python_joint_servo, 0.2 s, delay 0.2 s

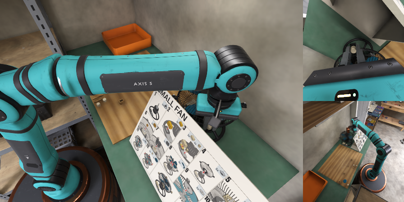R joints 30 11 79 0 89 -77, 680 -357 180, 0 0 -100, -74 68 -1, 17. Base. Camera 385 -523 637, 31 59 -74, 86 -51 -5
arm.servo_j([0.522, 0.197, 1.378, -0.002, 1.558, -1.349])
arm.gripper.move(0.017)
base.move(0.000, 0.000, 0.000)

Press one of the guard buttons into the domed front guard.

arm.servo_j([0.522, 0.196, 1.389, -0.002, 1.548, -1.349])
arm.gripper.move(0.000)
